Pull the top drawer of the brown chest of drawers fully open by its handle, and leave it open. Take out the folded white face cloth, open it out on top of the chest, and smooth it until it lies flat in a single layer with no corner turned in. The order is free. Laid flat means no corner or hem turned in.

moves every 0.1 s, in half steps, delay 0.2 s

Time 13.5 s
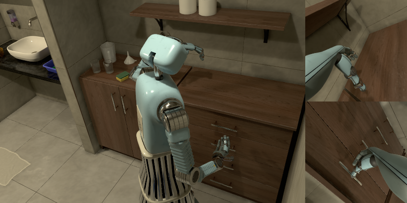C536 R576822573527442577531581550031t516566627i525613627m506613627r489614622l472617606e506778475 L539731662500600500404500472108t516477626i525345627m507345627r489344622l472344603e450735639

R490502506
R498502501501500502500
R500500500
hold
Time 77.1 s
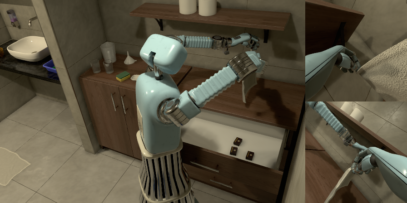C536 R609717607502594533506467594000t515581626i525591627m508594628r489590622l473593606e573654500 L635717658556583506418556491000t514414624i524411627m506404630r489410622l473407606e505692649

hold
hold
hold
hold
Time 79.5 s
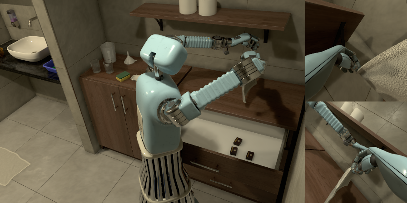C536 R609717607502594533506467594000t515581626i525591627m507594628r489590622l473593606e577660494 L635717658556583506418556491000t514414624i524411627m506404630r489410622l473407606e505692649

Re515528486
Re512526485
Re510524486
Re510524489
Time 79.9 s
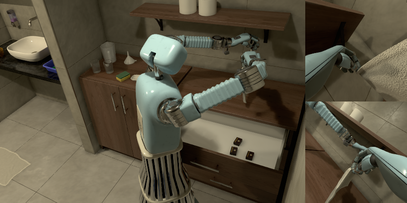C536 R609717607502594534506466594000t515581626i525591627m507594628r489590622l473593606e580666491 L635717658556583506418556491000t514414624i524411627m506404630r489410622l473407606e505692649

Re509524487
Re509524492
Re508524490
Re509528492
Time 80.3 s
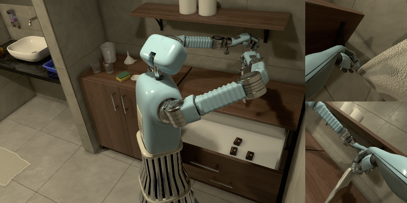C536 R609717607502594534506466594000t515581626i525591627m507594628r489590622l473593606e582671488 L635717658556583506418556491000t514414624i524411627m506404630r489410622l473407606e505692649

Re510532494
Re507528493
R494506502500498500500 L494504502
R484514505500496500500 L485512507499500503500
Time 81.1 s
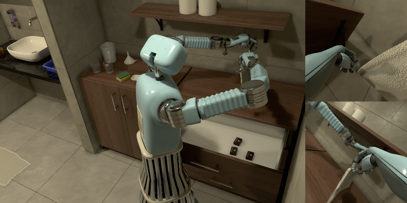C536 R603722609501594533502467594000t515581626i525591627m507594628r489590622l473593606e584679488 L630722661553585506416553491000t514414624i524411627m506404630r489410622l473407606e500692650

R438556530496486500500 L441556530499500513500
R437558531496486500500 L439556532499500513500
R439558532494486499500 L442558532499500513500
R441558533494486499500 L442556532498500515500
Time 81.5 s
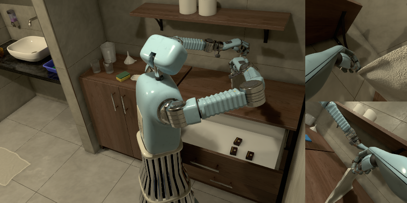C536 R592733615498595530493470595000t515581626i525591627m507594628r489590622l473593606e584685496 L618733667546589505412546490000t514414624i524411627m506404630r489410622l473407606e492693652

R441558533494486499500 L442558532498498515500
R439558532494486499500e490536547 L442556532499498513500
R439558532493486497500e487536546 L441558530499498513500
R441556533493486497500 L442558532498496515500
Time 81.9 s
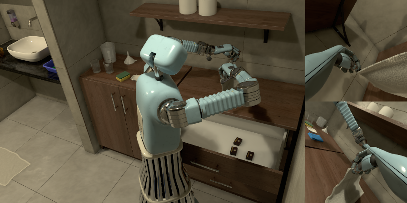C536 R579746623496597525483474595000t515581626i525591627m507594628r489590622l473593606e583692506 L605746674536593505407536489000t514414624i524411627m506404630r489410622l473407606e485693652

R439556532492486498500 L444558531498494515500
R441554530493488497500 L444554531499494513500
R443552529493488497500 L444552531499494513500
R446550530493488497500 L447550529498494511500
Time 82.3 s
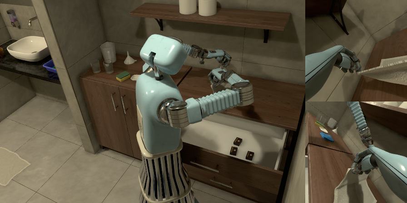C536 R564760631495598518471481594000t515581626i525591627m507594628r489590622l473593606e578699518 L591760682525597504404525484000t514414624i524411627m506404630r489410622l473407606e481694652

R449548528494488499500 L451548527498492511500
R451544527494488499500 L452546526498492511500
R452540526495488496500 L456540524498492511500
R456538524495490496500 L457538522499492510500
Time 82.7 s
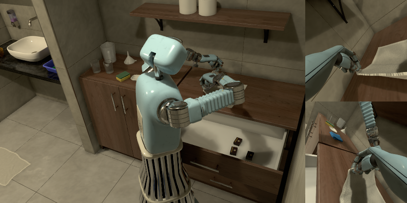C536 R553770637494599514463485592000t515581626i525591627m507594628r489590622l473593606e571707528 L580770688517598504404518479000t514414624i524411627m506404630r489410622l473407606e478696653

R461532520496492498500 L461534520500494507500
R463528516497494499500 L466530517499494506500
R471522514499496498500i497488496 L473522513499496506500
R478518510 L478518510
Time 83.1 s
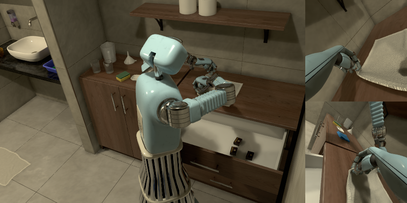C536 R544778642495599510456489589000t515581626i525591627m507594628r489590622l473593606e564712536 L571779693511599503404511474000t514414624i524411627m506404630r489410622l473407606e476698652

R485510507500498500500 L485510507499498503500
R490506504 L492506503
Ri495490496
hold
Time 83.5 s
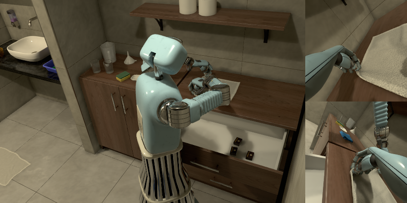C536 R539782644495600509454490588000t516581626i527589627m507595628r489590622l473593606e560715539 L567782696508600502404509472000t514414624i524411627m506404630r489410622l473407606e475698652

R499498498499500498500
Ri497488496
hold
hold
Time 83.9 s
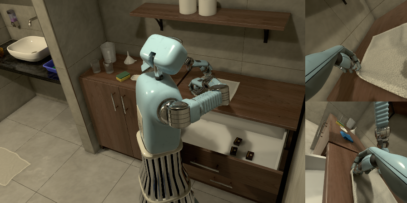C536 R539782644496600508454491588000t515582626i524590627m507594628r489590622l473593606e560714539 L567782696508600502404508472000t514414624i524411627m506404630r489410622l473407606e475698652

hold
hold
hold
R502500499t503520491i497489496r500501500 Lt504485493m500512495r500499500l500499500
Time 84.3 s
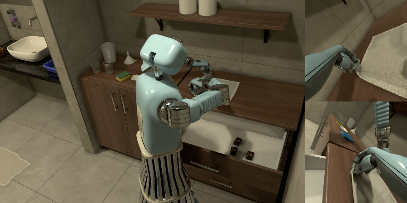C536 R539782644496600508454491588000t515581626i525590627m507594628r489590622l473593606e560714539 L567782696508600502404508472000t514414624i524411627m506404630r489410622l473407606e475698652

Rt502510496i499498498m499498498r500507501l499507501 Lt503494498i500501498m501504497r500493501l499493501
Rt502495501i501513500m499511499r500511501l499513502 Lt502509502i502486500m501490498r500489501l499487502
Rt501485501i500520500m499513499r500516500l499518501 Lt501518503i501480500m500484498r500484500l500483501
Rt501481502i500521500m500516500r500518499 L499498498t501521503m499482498r500481499l500487500
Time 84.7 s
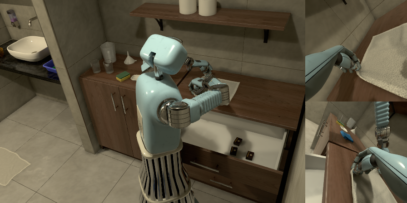C536 R539782644496600508454491588000t515582625i525592627m507596628r489594623l472597607e560714539 L567782696508600502404508472000t515414624i524408627m507403630r489406623l472403607e475698652

R499498498t500486501i499513500m500512500r500511499l501511498 Lt500513501i500488500m499490499r500489499l501489499
Ri500505500m500507500r500507499l501507498 Lt500506500i500494500r500493499l500493499
Rm500502500r500503500
Rt500501501l500502500 Lt500503499r500498500l500498499
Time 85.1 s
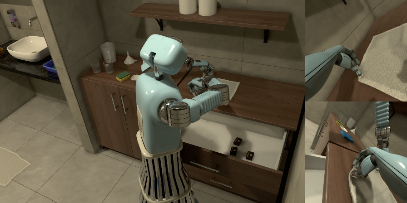C536 R539782644496600508454491588033t516565627i525615628m506614627r489613622l472615607e560714539 L566782696508600503404508472030t516433628i525388628m506385627r489387622l472385607e475698652

hold
Rt500502498
hold
hold
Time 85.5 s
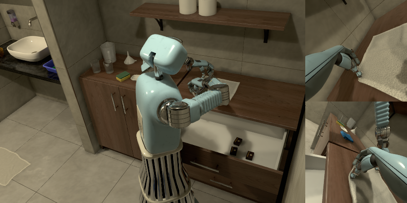C536 R539782644496600508454491588034t516564628i525615628m506615627r489615623l472618606e560714539 L566782696508600502404508472035t516437627i525386628m506385627r489385622l472382606e475698652

hold
Rt500498500i500499500r500495500l500495500
Rt500501500i500498500m500499500r500494500l500494500 L500498500
Rt500503500i500496500m500498500
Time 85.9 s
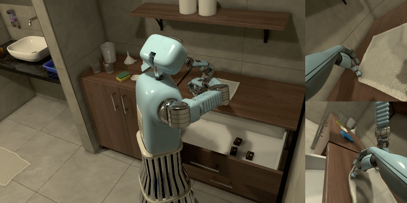C536 R539782644496600508454491588034t516564627i525615628m506615627r489615623l472618606e560714539 L566782696508600502404508472034t516436627i525386628m506385627r489385622l472382606e475698652

R499500498
Rt500506499i500494500m500495500r500496500l500496500 L498500501
Rt500498500i500503500m500501500r500506500l500505500
Rt500497500
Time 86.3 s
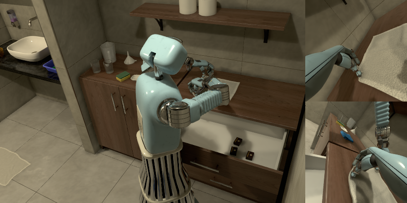C536 R539782644496600508454491588029t516566627i525611628m506613627r489609623l472612606e560714539 L566782696508600502404508472034t516436627i525386628m506385627r489385622l472382606e475698652

Rl500506500 L499498498
R499500498 L498498501
R494500499498502501500 L495498503
R488498500 L492498505
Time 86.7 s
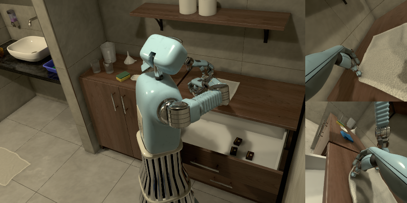C536 R539782644496600508454491588033t516564627i525614628m506614627r489615623l473617606e560714539 L566782696508600502404508472034t516436627i525386628m506385627r489385622l472382606e475698652

R478498502500502500500 L483498511e487506499
R472498504500504500500 L479498516
R464498504500506500500 L474498519
R461496506501506502500 L472496523
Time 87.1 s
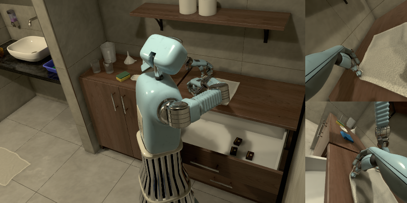C536 R535782645496600508456491590034t516564627i525614628m506614627r489615623l473618606e560712540 L563782699508600502404508472034t516436627i525386628m506385627r489385622l472382606e473699652

R462492503503506501500 L471492521501500497500
R467488500502506499500 L473488517
R482492497500504500500 L484492508
Re494486506
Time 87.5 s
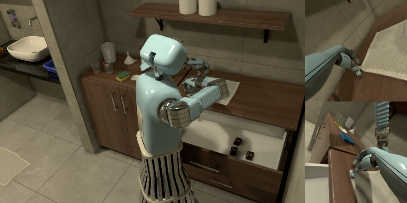C536 R527781646496600509461490592034t516564627i525614628m506614627r489615623l473618606e558705543 L557781703509600503404510472034t516436627i525386628m506385627r489385622l472382606e470699652

L502500499
Re494488506
hold
Re494490506
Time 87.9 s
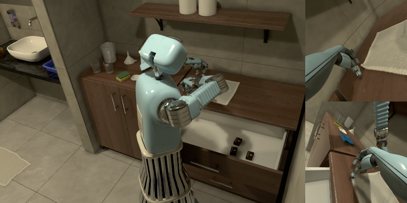C536 R526781646496600509462490592034t516564627i525614628m506614627r489615623l473618606e557702545 L556781704509600503404510472034t516436627i525386628m506385627r489385622l472382606e470699652

R499498498t500497500i500503500m500503500r500503500l500503500 Lt500503500i500497500m500498500r500497500l500497500
R494484494503504501500t500485501i500515500m500515500r500515500l500511500 L489484502t500515501i500485500m500486500r500486500l500490500
R484464486503512501500t500477500i500522500m500523500r500522500l500519500 L478466507501500497500t500522500i500477500m500480501r500481501l500481500
R484448472504516502500 L474452504501500494500m500482500r500483500
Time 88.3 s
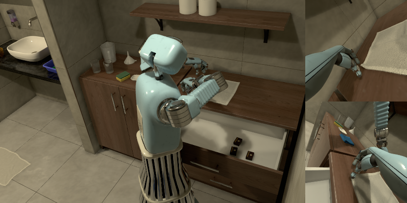C536 R526780646496600509462490592038t516562627i525616628m506616627r489617623l473620606e557699545 L556780704509600502404510472038t516438627i525384628m506384627r489383622l472380606e469698652

R492442458506518501500e529436472 L472446501503500493500r500490499
R503446441506522501500l500505500e538444459 L475448495503500493500r500496499l500495500
R515454424504522502500l500504500e543450449 L475452487t500503500
R524460411504522502500 L477456482501500497500
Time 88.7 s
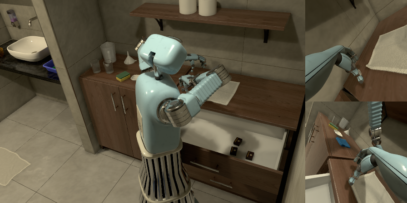C536 R524769639497599514475486596079t516542627i525636628m507637627r488637623l473637606e563685539 L550770705513599504405514472077t516457628i525363628m506364627r489363622l472363606e464689650

R531464404503524501500 L479460478501500497500
R534466400503526501500e538462433 L478462476500500496500e499470491
R533468399503526501500e532464432 L479462478500500496500e538422478
R534470400503524501500e529470430 L469462474500500496500e509434477
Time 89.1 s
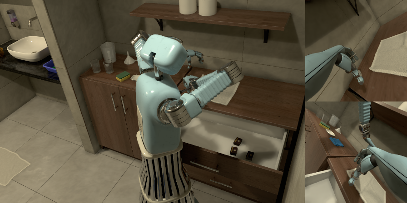C536 R530760619499598518493482598079t516541627i525637628m507637627r488638623l473641606e573677524 L546760702516599505405517472080t516460628i525363628m506363627r489362622l472359606e462678648

R534470397501524502500 L478460469502500496500
R532470406500524500500 L477452475501500494500
R527474416500522500500e513476442 L474466481
R521482439501516502500e509482454 L482480487500500500500
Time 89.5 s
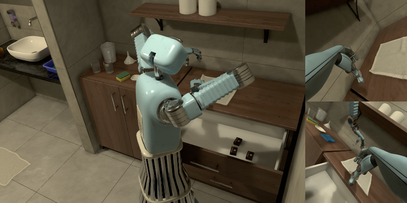C536 R537753597502598520513480597079t516541627i525637628m507637627r488638623l473641606e579672508 L542752697519598506406520472080t516460628i525363628m506363627r489362622l472359606e463665643

R514488463500510500500 L492486491
R508494479 L496492493
hold
R500500500500500500500
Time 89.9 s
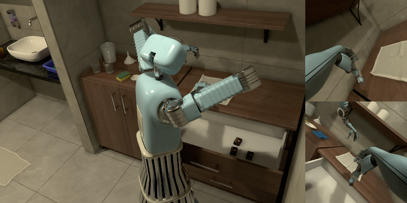C536 R541749585505598521523479595079t516541627i525637628m507637627r488638623l473641606e580669501 L538747694520598506406521473080t516460628i525363628m506363627r489362622l472359606e464660640

hold
L500500500
hold
Le484508501
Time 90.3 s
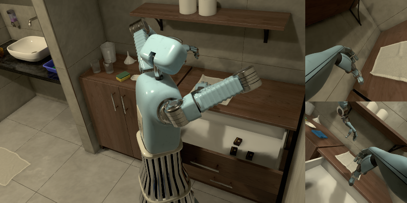C536 R541749584505598520523479595079t516541627i525637628m507637627r488638623l473641606e580669501 L538747694520598506406521473080t516460628i525363628m506363627r489362622l472359606e464660640

Le475512502
Le478512502
L499500498e482510502
Le484510501
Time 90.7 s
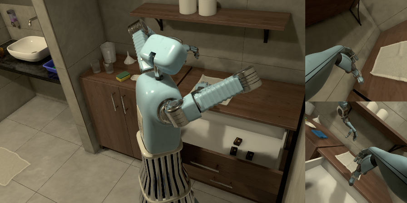C536 R541749584505598520523479595079t516541627i525637628m507637627r488638623l473641606e580669501 L538747694520598506406521473080t516460628i525363628m506363627r489362622l472359606e460662640

Le484510501
Le484510501
hold
L502502499e489510502
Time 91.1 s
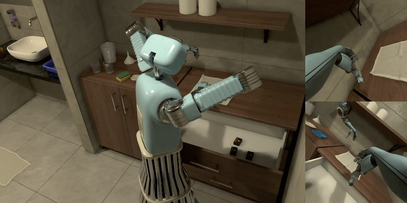C536 R541749584505598521523479595079t516541627i525637628m507637627r488638623l473641606e580669501 L538747694520598506406521473080t516460628i525363628m506363627r489362622l472359606e456664641

L506512498498500504500e494514506
L513526499496500509500
R500500500 L525550498494500520500
L534562497493500526500
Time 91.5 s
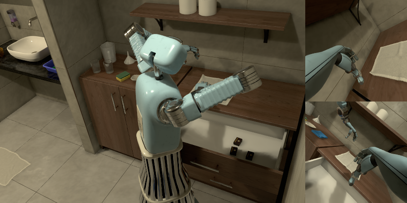C536 R541749584505598521523479595079t516541627i525637628m507637627r488638623l473641606e580669501 L539750694517599504405517472080t516460628i525363628m506363627r489362622l472359606e456667642

L531558499493500523500
L524546501495500518500
L523542499496500517500
L524548501496500517500
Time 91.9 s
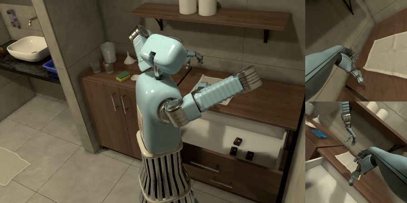C536 R541749584505598520523479595079t516541627i525637628m507637627r488638623l473641606e580669501 L545763694499600499404499472080t516460628i525363628m506363627r489362622l472359606e462675647

L528558503496498517500
L524558504499498513500
L517550504
L508540502501500502500
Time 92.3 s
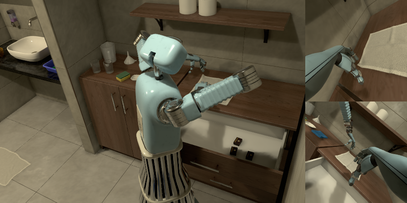C536 R541749584505598520523479595079t516541627i525637628m507637627r488638623l473641606e580669501 L550774694488599496405488472080t516460628i525363628m506363627r489362622l472359606e468687651

L502534503
L502522503
L501512502
L498504501
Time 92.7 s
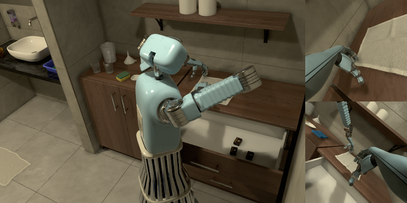C536 R541749584505598520523479595079t516541627i525637628m507637627r488638623l473641606e580669501 L552783695486599496405486472080t516460628i525363628m506363627r489362622l472359606e470693652

hold
hold
hold
Lm500499500
